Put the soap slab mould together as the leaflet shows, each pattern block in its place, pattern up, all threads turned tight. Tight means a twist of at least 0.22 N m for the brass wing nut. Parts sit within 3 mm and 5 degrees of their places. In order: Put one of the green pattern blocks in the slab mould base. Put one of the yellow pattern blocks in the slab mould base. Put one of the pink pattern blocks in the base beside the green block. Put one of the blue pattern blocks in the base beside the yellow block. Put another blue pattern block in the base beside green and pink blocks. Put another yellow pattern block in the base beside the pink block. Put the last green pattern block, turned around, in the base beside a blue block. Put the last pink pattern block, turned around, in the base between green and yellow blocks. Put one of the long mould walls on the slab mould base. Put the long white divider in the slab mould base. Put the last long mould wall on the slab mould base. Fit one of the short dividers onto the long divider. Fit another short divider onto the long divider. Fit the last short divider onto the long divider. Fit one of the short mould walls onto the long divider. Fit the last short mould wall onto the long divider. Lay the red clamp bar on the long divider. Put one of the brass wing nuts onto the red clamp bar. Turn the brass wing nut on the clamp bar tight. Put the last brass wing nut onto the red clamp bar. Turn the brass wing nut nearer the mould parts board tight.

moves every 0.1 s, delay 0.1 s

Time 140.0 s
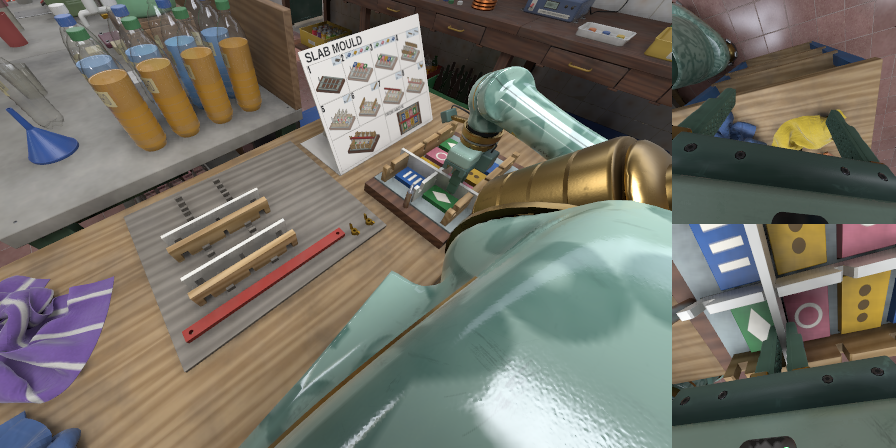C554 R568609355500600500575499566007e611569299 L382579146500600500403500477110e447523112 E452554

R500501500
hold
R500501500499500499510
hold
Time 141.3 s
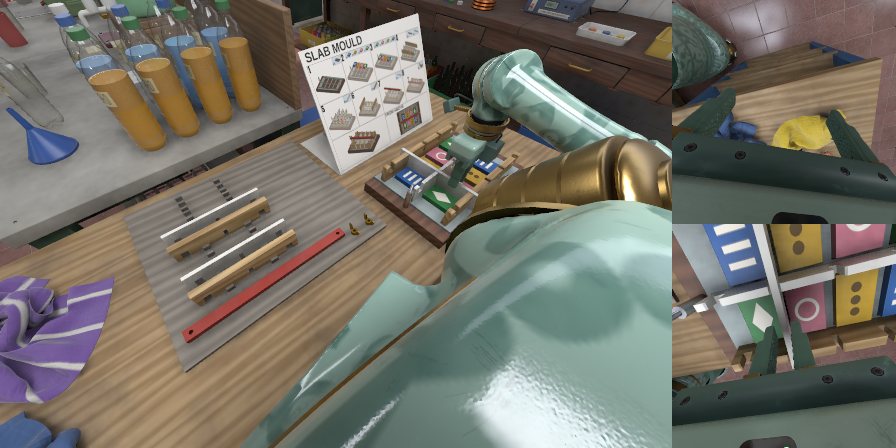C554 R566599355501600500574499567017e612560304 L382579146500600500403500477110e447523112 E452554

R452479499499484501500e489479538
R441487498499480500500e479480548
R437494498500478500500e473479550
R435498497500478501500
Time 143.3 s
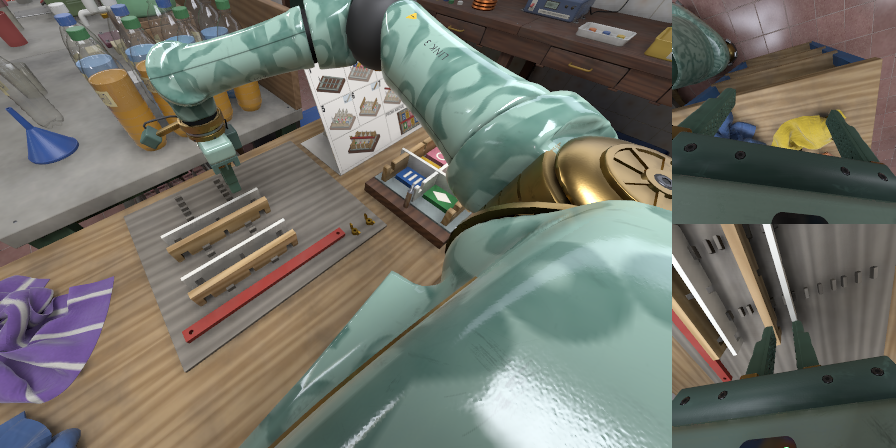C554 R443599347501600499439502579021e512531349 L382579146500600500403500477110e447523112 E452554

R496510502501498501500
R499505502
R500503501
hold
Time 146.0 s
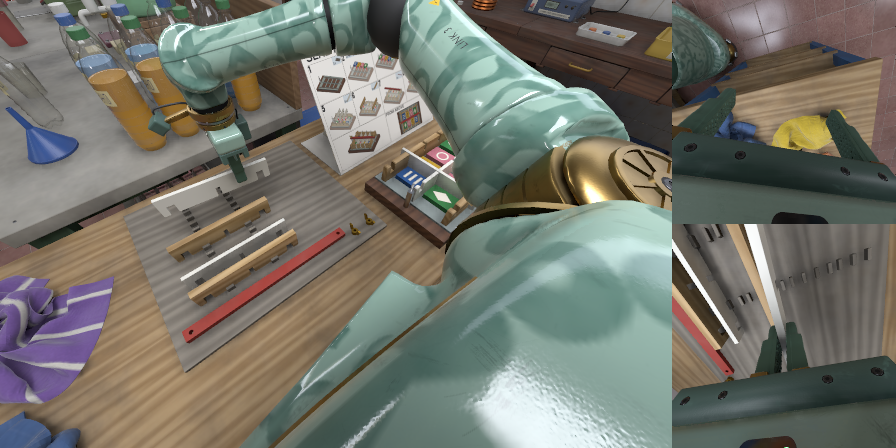C554 R455589349499600501449499586007e529522353 L382578146500600500403500477110e447523112 E452554

R559492507499519499500
R564497508500520499500
R566500509500521499500
R566500508500521499500
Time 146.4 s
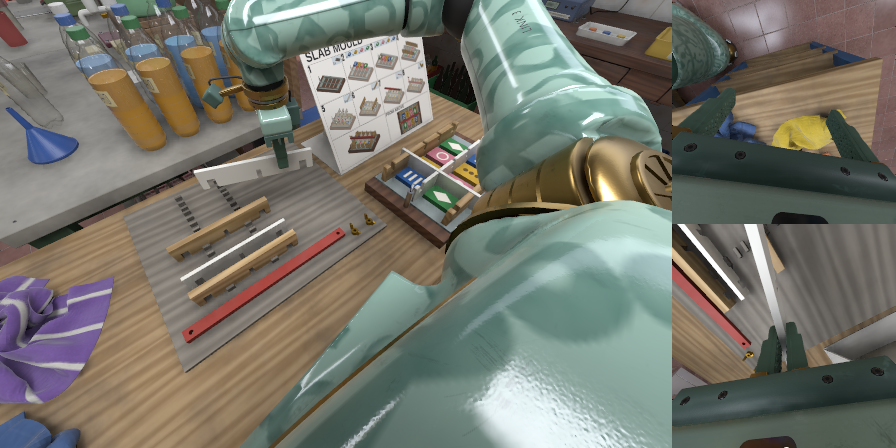C554 R480586352499600501475499597007e556523353 L382578146500600500403500477110e447523112 E452554

R567500508500521499500
R567500508499521499500
R567500508499521499500
R566500509500521499500
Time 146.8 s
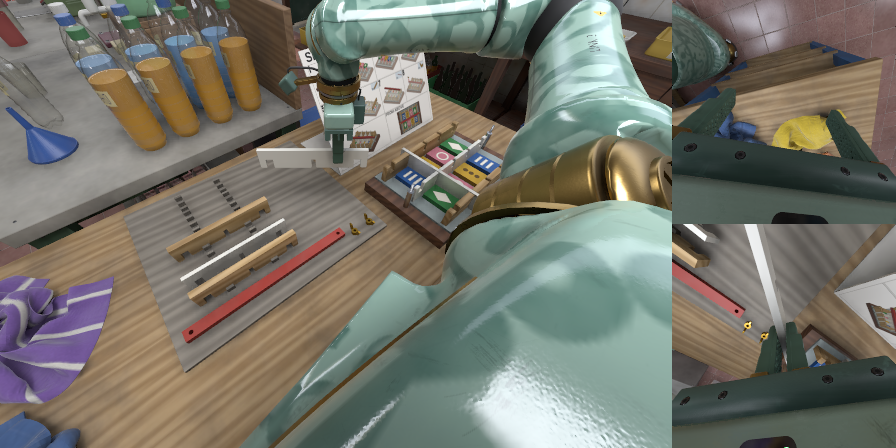C554 R508586356499600500506500600007e583533344 L382578146500600500403500477110e447523112 E452554

R566500508500521499500
R566500508500521499500
R567500508500521499500e534534459
R567500508500520498500
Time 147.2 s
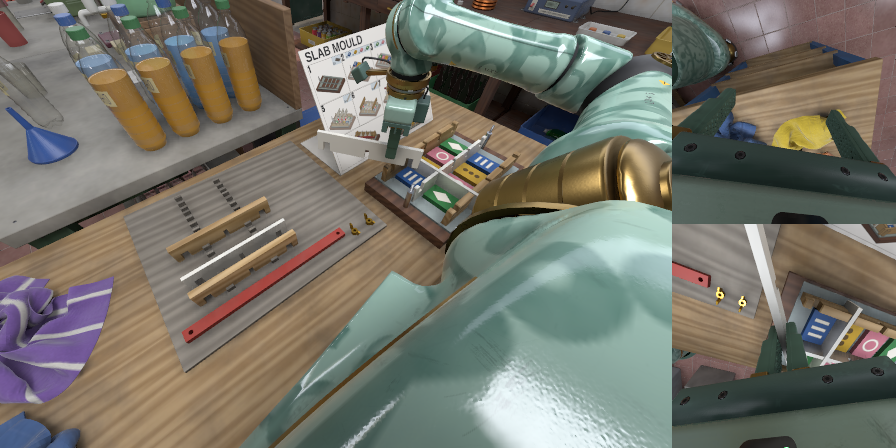C554 R536586359499600500536500593007e602548327 L382578146500600500403500477110e447523112 E452554

R566501507500520499500
R566502507500521499500e524504460
R563505507500520499500e520498464
R557509506500518498500e513504471
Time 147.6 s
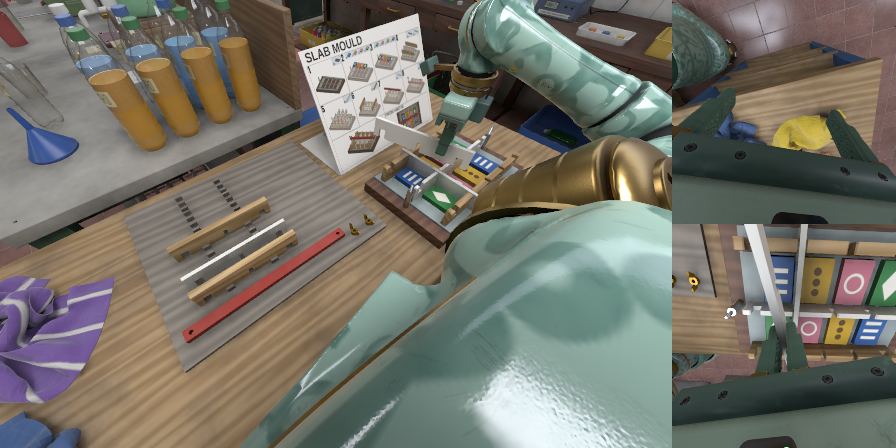C554 R563587363498600500562501579007e612552310 L382579146500600500403500477110e447523112 E452554

R544513505500513498500
R530515504500509499500
R517513502500505499500
R508510501501503500500
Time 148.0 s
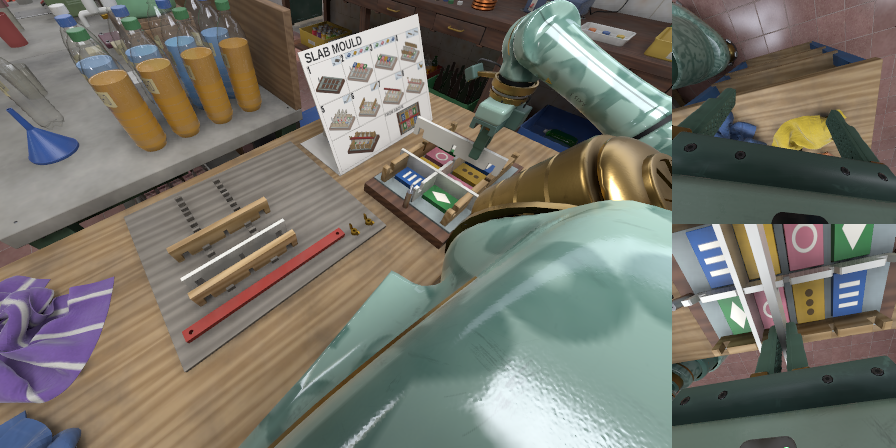C554 R579593365499600500574501567007e613556304 L382579146500600500403500477110e446523112 E452554

R503506500
R501503500
hold
hold
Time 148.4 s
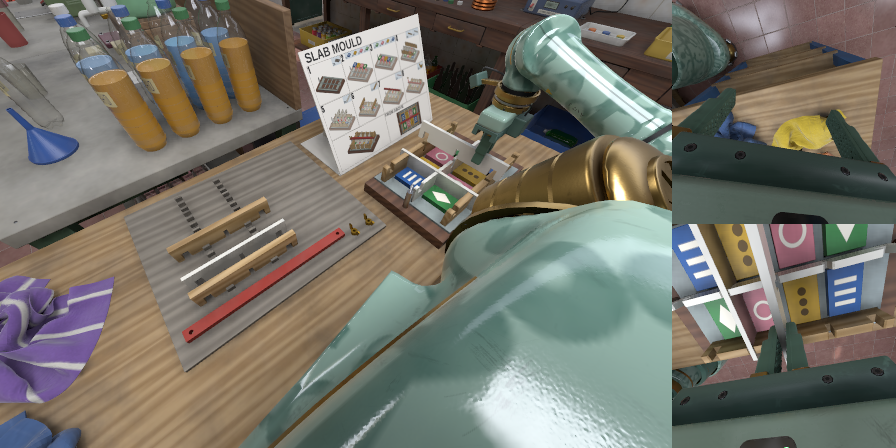C554 R580595365500600500575500566007e613558303 L382579146500600500403500477110e447523112 E452554

hold
R501506500500500499500
R500512500
R500515500e497512498
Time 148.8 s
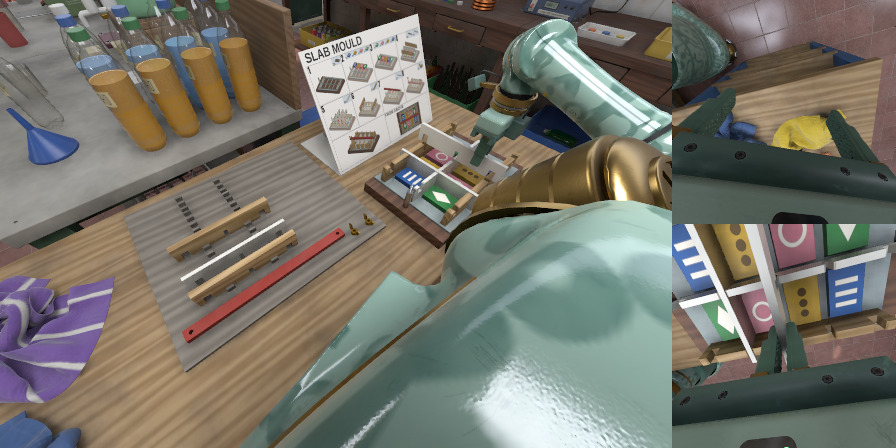C554 R580598365500600500575500566007e613559303 L382579146500600500403500477110e447523112 E452554

R501515500e496514498
R501515500e496512499
R500515500e497510498
R500514500500500500500e497509498
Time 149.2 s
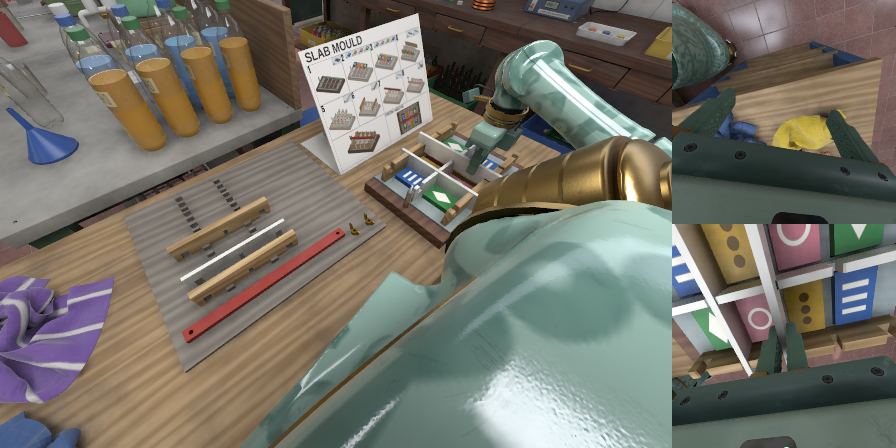C554 R580605365500600500575500566007e612564302 L382579146500600500403500477110e447523112 E452554

R501513499e497508498
R500508499e498505499
hold
hold
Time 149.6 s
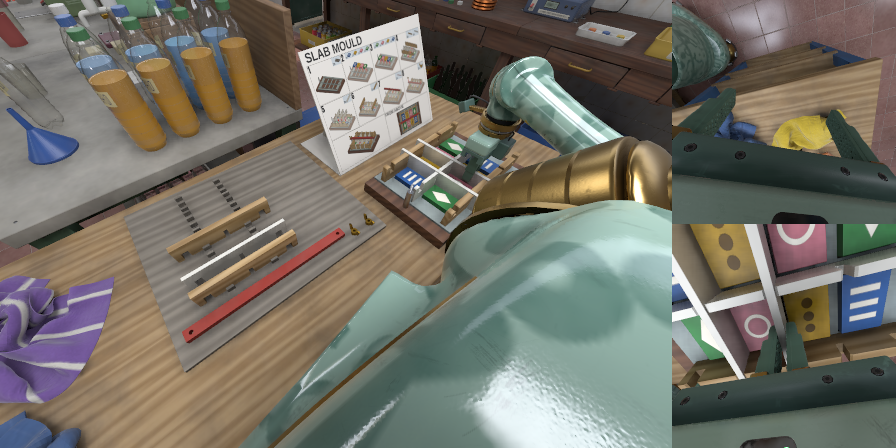C554 R580609365500600500575500566007e611567301 L382579146500600500403500477110e447523112 E452554

R500501499
hold
R500502499
hold
hold
R500500500500500500500
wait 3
R500500500500500500511
hold
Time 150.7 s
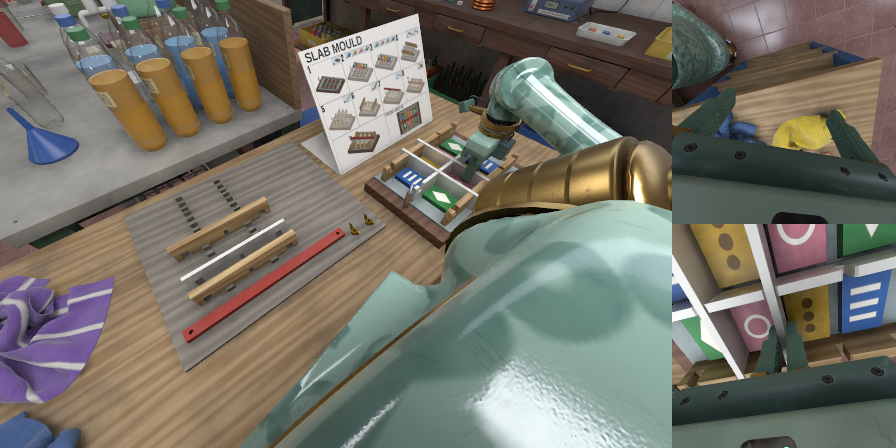C554 R580609366500600501575499566007e611567301 L382579146500600500403500477110e447523112 E452554

hold
hold
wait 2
R500489500499500500500
R499479499
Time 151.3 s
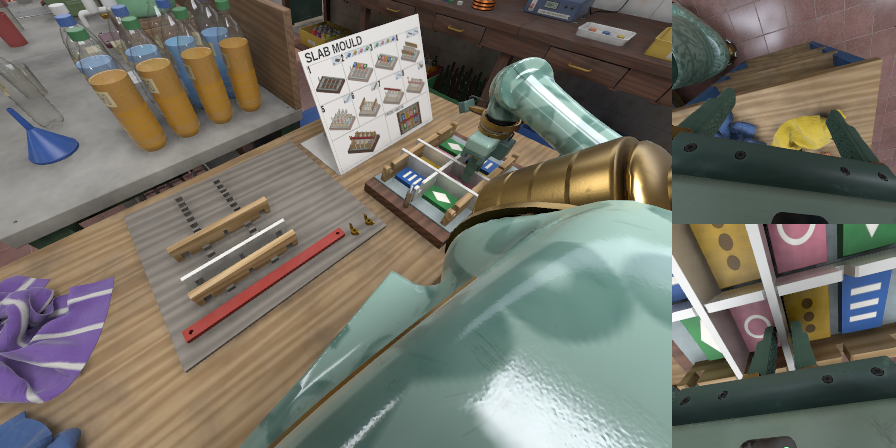C554 R580608365500600500575500566018e611565301 L382579146500600500403500477110e447523112 E452554

R493473497500497500500e504483506
R484472495500494500503e503483508
R469474491500489500500e501480513
R454479486499484500500e499482517
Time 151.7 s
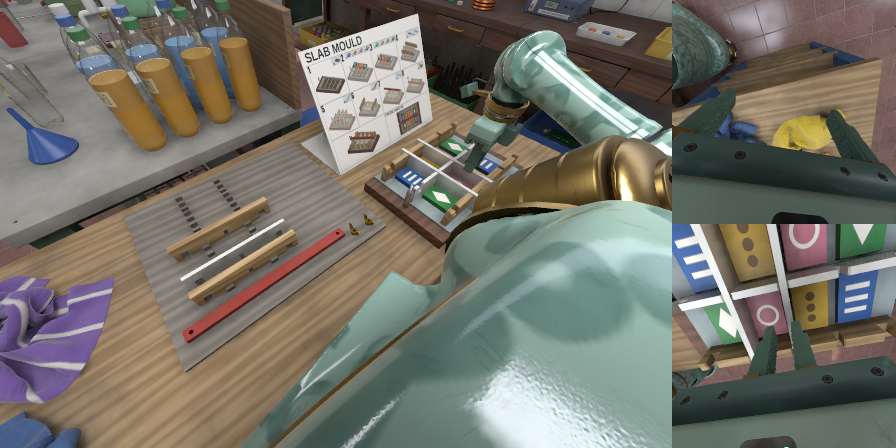C554 R576597364500600500571499570021e613557305 L382579146500600500403500477110e447523112 E452554

R445487483499480500500e493487524
R440495481499478501500e487490530
R438499482499478501500e484486535
R437500483499478501500e477484541
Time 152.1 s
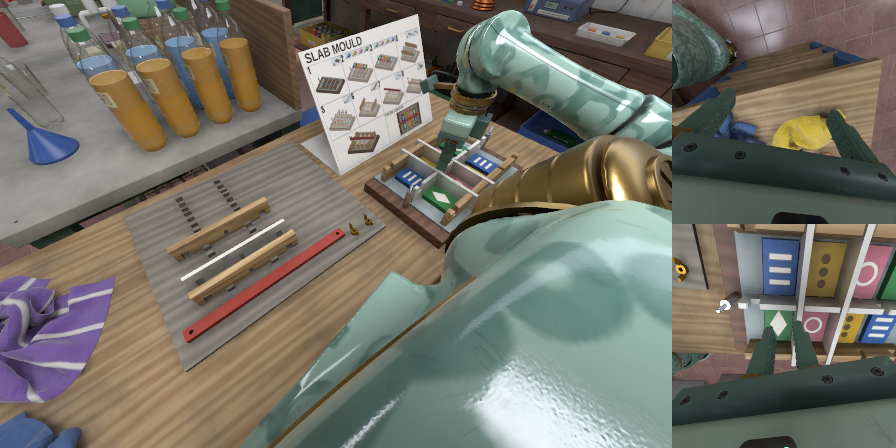C554 R552592356501600500547500588021e608551318 L382579146500600500403500477110e446523112 E452554

R436500484499477501500e470480545
R436499484500477501500e464473546
R437500483500478501500
R437500481500478502500
